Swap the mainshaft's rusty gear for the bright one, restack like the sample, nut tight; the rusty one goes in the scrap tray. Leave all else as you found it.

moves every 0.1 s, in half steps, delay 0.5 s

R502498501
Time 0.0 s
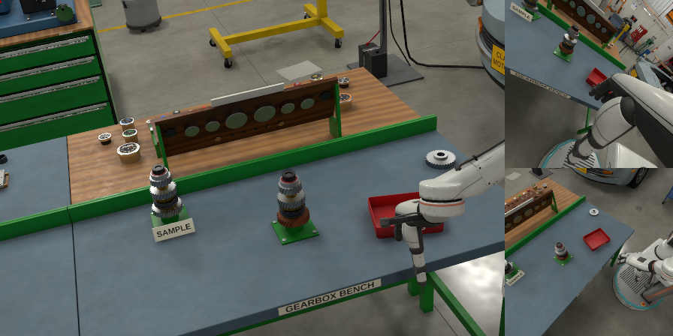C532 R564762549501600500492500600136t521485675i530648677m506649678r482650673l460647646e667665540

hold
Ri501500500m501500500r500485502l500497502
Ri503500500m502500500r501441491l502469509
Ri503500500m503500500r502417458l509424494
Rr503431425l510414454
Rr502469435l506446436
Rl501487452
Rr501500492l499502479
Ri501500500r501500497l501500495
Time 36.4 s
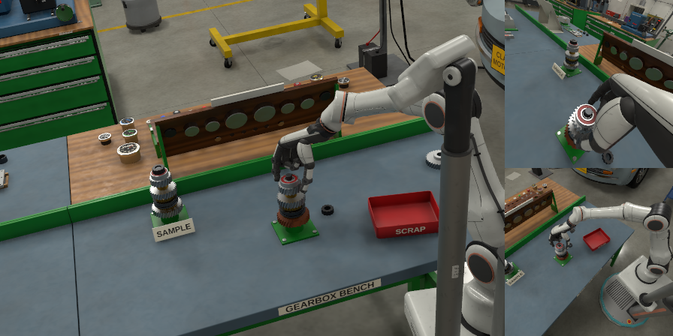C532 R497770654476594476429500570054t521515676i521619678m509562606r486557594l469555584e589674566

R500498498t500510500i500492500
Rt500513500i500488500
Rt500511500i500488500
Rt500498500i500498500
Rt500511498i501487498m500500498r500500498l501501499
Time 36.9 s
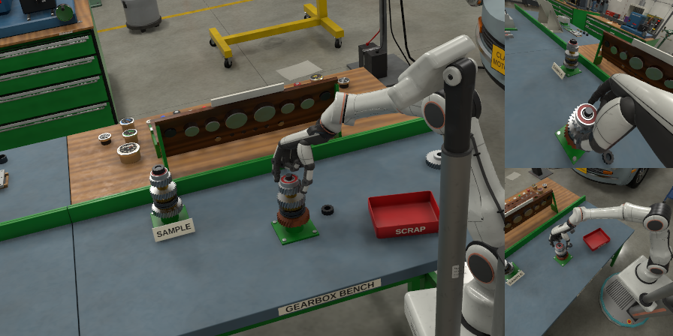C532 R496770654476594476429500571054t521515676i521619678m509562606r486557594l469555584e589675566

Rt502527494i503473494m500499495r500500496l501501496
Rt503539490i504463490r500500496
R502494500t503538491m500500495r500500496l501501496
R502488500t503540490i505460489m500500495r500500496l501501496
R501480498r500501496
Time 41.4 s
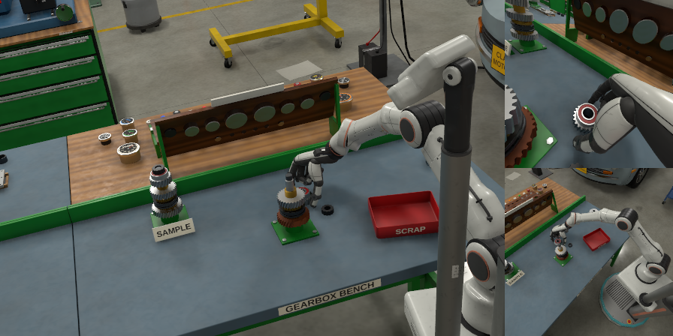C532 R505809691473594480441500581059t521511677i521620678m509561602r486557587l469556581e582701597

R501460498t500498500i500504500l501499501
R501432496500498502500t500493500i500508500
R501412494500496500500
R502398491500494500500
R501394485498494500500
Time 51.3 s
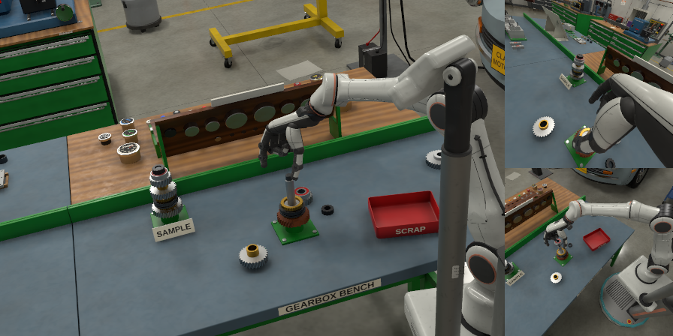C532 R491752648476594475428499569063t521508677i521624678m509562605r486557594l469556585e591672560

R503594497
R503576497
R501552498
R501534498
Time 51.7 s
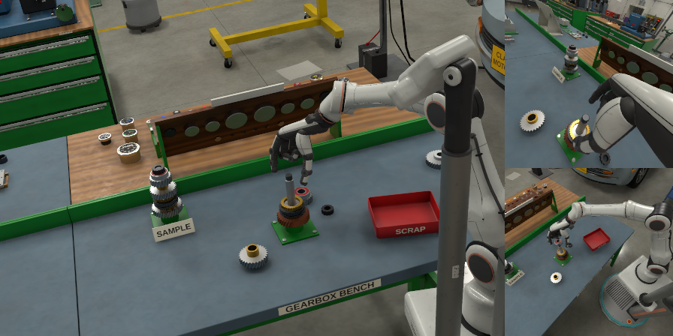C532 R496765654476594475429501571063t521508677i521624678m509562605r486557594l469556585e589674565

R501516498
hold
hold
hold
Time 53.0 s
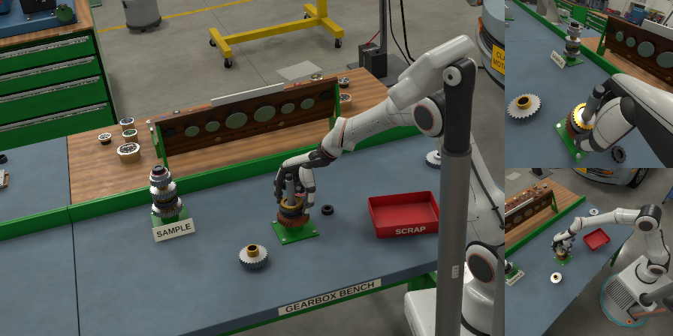C532 R496790654476594476429500571052t522515677i521616678m509562605r486557594l469556585e585679573

R501480498t501529495i502470494m500500495r500500496l501501496
R501458498r500500496
R502424500i504471495m501500496r500501496l500501497
R504400499m501500496r499501496l500501497
R504382499
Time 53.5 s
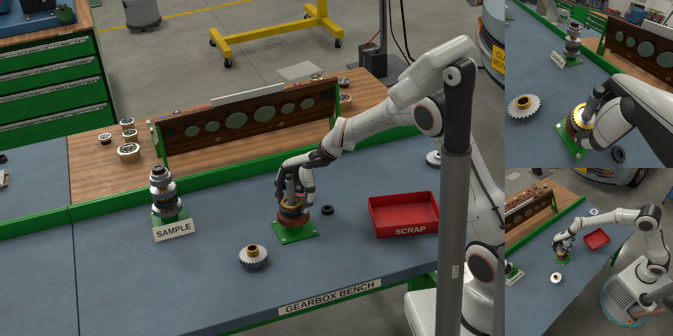C532 R496790654476594476429500571048t522518677i522612678m509562602r486557591l470556582e585679573

R504382499m500500496r499501496l500501497
R504394501500500500500t503529496m500501496l500501497
R510408506
R530436523500502500500m500502498r500502498l500501498
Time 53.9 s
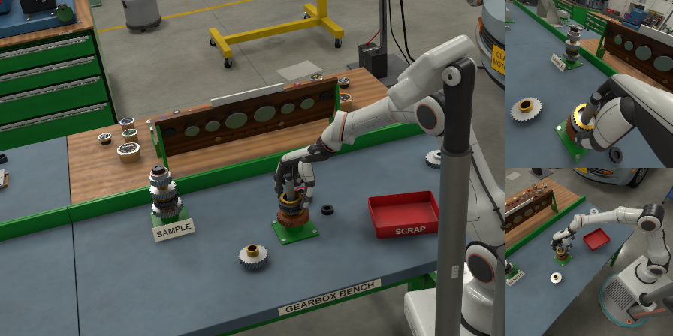C532 R496783654476594476429500571047t521518677i520612678m509562597r486557586l470557578e587677570

R554464544500506500500
R573488562498508500500
R581502569498510500500
R581514571500510500500
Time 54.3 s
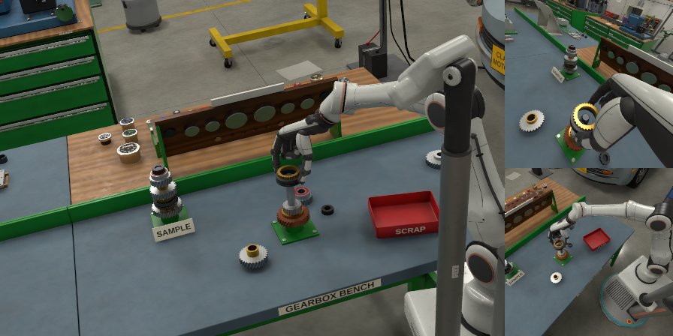C532 R496760654476594476430500571047t521518677i522612678m509562591r486558582l469559574e591673563

R581524569502510500500r500501499
R572532561500510500500
R567542556500512500500
R559554549502512500500
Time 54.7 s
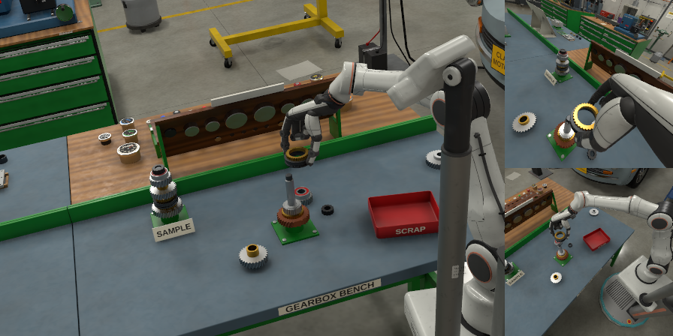C532 R506751663475594477433500574048t521518677i522612678m509564589r486560580l469560572e594673565

R554562544502512500500
R548572538502510500500
R541580533502510500500
R533586525502512500500
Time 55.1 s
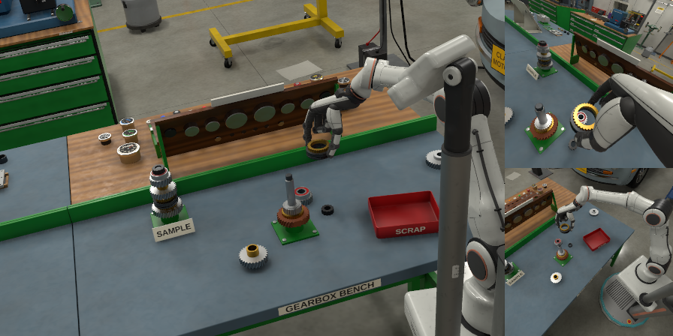C532 R523757678473594478438500579048t521518677i522612678m509564589r486561579l469560572e596676572

R525592519502512500500
R519600512502510500500
R513600509502510500500
R509590504502508500500
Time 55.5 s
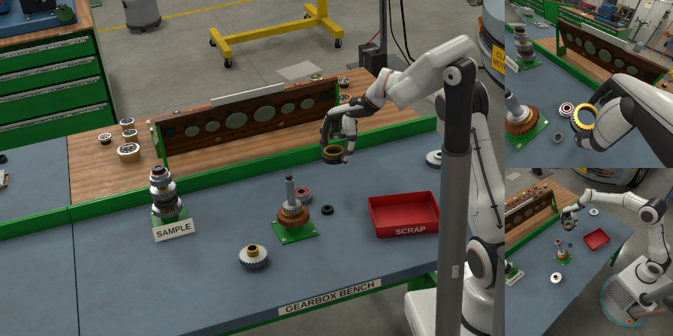C532 R534771688471594481445500583048t521518677i522612678m509564589r486561579l469560572e598680580

R504568501502506500500
R501542498
R499528496t502522498i502478497
R500510498t501507499i501492499
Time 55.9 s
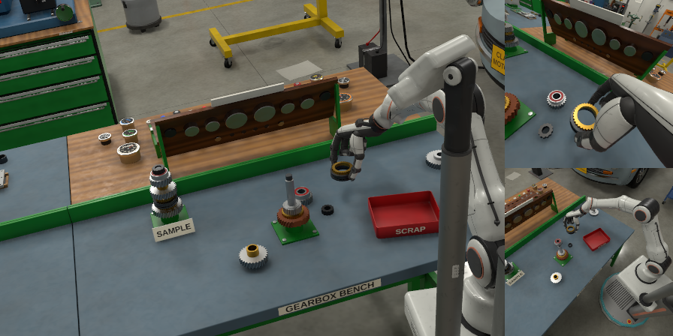C532 R540791693470594483451500587048t521518677i522612678m509564589r486561579l469560572e598685587

Rt500499500i500501500
Rt500499500i500501500
Rt500499500i500502500
Rt500498500i500502500
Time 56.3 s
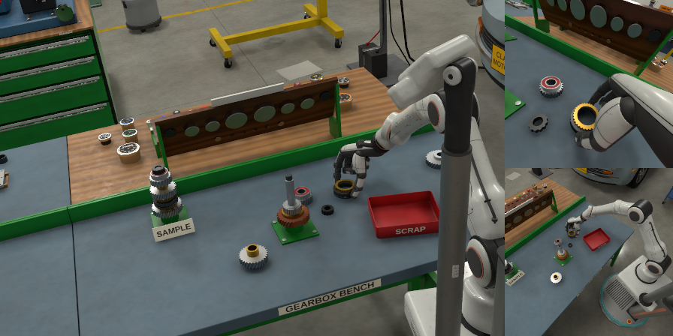C532 R541808694470594484455500589048t521518677i522612678m509564589r486561579l469560572e597691593

Rt500495500i500506500m500499502r500499502l500499502
Rt500490500i500510500m500499508r500496504l501496504
Rt500490500m500497511r500497509l500498506
Rt500492500m499498510r500499506l501498508
R501498498m499499507r500500504l501499506
Rt499500500m500501505r500500503l501499505
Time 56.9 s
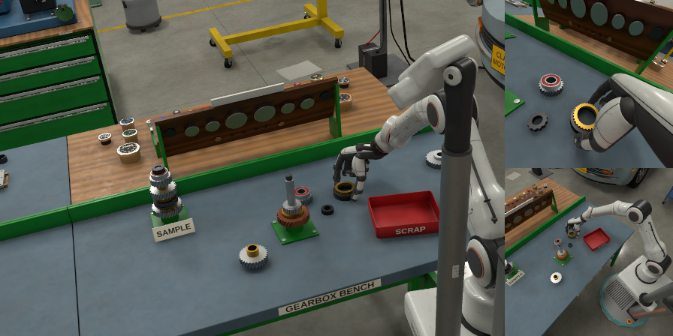C532 R541809694470594485455500589053t521516677i522615678m509564589r486561579l469560572e597691593

Rt500503500m500501503r500500503
Rt500504500r500500503l501500502
Rt500504500r500500503l501500502
R501496498r500500503
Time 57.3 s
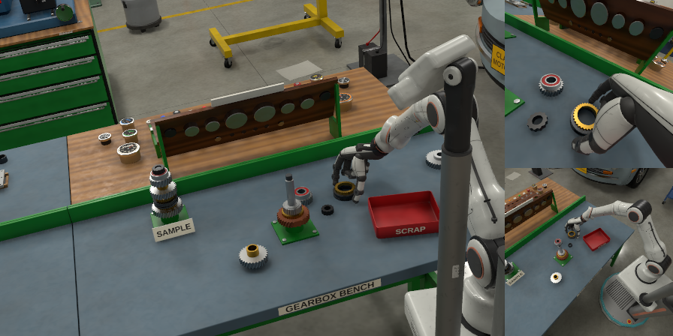C532 R541809694470594485455500589066t522505677i522624678m509561600r486557587l469557578e597691593

R501480498t499503500
R501460498500498502500t500501500
R500434498500496500500
R497410495500494500500t500502500i500497500
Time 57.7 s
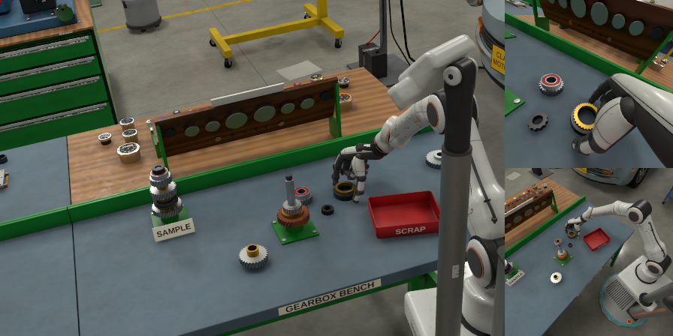C532 R541809694470594485455500589066t522506677i522625678m509562605r486557591l470556584e597691593

R491396490500492500500t500508500i500492500
R488398484500490500500t500502500i500498500
R480402478498490500500t500511500i500490500m500500498r500500498l500500498
R473404474498490500500t500502500i500496500m500500501r500500501l500500499
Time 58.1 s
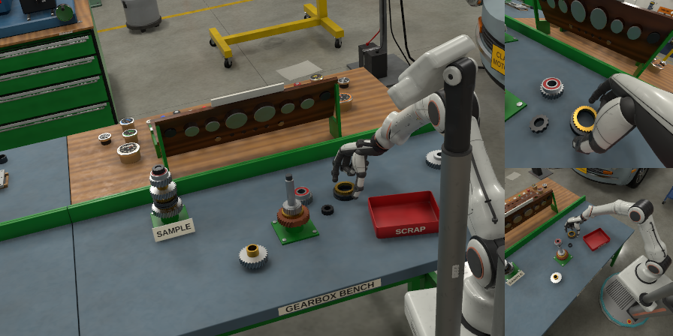C532 R541804694469594485454500589063t521509677i522625678m509562605r486557593l470556585e597690592

R465412467498488500500t500504500i500495500m500500501r500500501
R460418462500488500500t500504500i500494500m500500501r500500501
R454430454500488500500t501515499i501485499m500500496r500500496l500500497
R448438449498488500500t500501500i500499500m500499500r499500500l500500501
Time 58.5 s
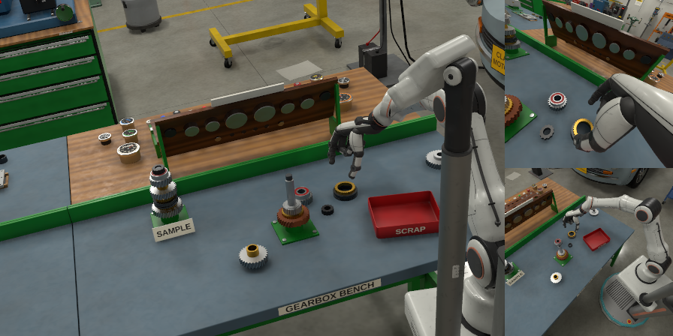C532 R538783692470594484449499586056t521513677i522620678m509562605r486557593l470556585e599683585

R444448446498488500500i500506500m500500501r500500501
R436458441498490500500i499509500
R431466435500490500500
R425474428500488500500
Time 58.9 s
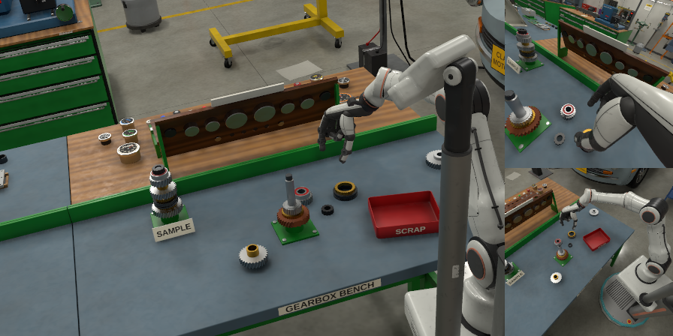C532 R530765685472594482443499582045t521520677i522611678m509562605r486557594l470556584e598678577

R424484426498488500500
R425494430499490502500
R438512441499492502500
R459532459
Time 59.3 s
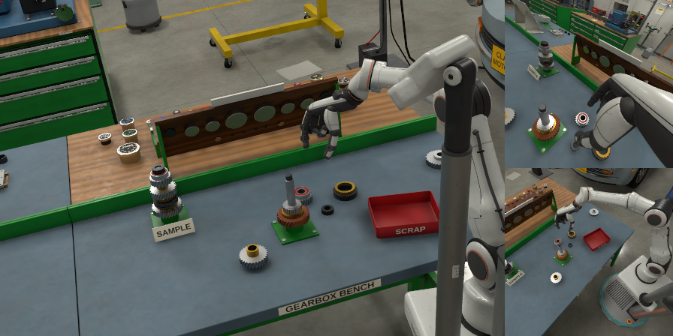C532 R517755673474594479437500577046t521520677i522613678m509562605r486557594l470556585e596675570

R483560480500498502500
R496584493
R502602500
R502604500
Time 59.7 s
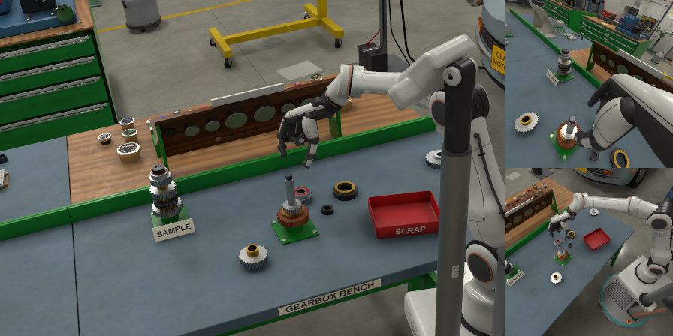C532 R500753658476594477431500572047t521520677i521613678m509562605r486557594l470556585e592673564

R504592499500500500500
R504576499
R504552499
R504534499
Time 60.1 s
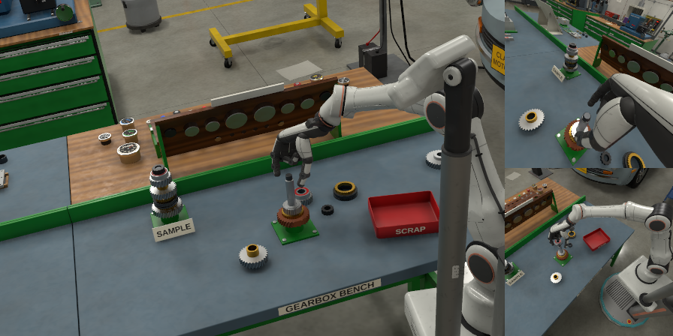C532 R496768654476594476429500571047t521520677i521613678m509562605r486557594l470556585e590674565

R502514500
R501504498
hold
hold
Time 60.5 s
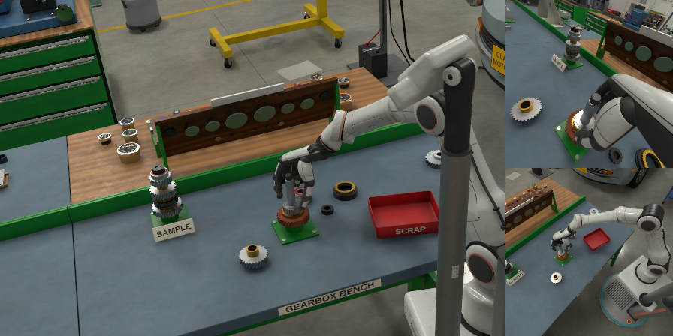C532 R496787654476594476429500570047t521520677i521613678m509562605r486557594l470556585e586678571

Rt500506500i500497500
Rt500511500i500492500
Rt500514500i500488500
Rt500512500i500489500
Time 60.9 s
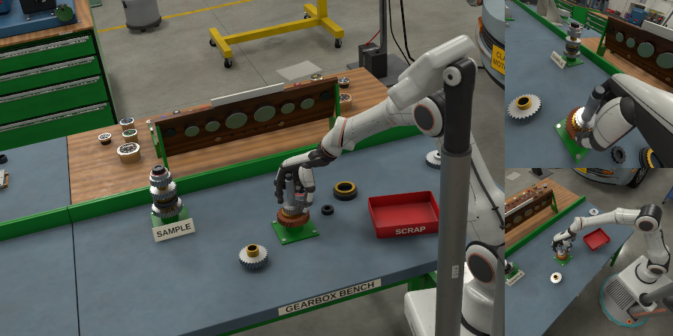C532 R496790654476594476429500571047t521520677i521613678m509562605r486557594l470556585e585679573

Rt500498499i500489500
R502498500t501507498i501494499m500500499r500500499l500500499
Rt501520495i502484496m500500496r500500496l501500496
Rt502533492i503475493m500500495
R502494500t502532492i503474493m500500495r500500496l501501496
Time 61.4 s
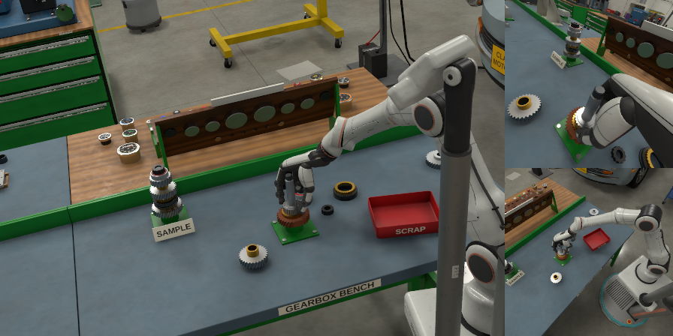C532 R496790654476594476429500571034t522528677i521606678m509562605r486557594l470556585e585679573

R502480500t503533492i504471492m500500495r500500496l501501496
R502462500m500500496r500500496
R502432500m500500496r499501496l500501497
R502408500m500500496r499501496l500501497
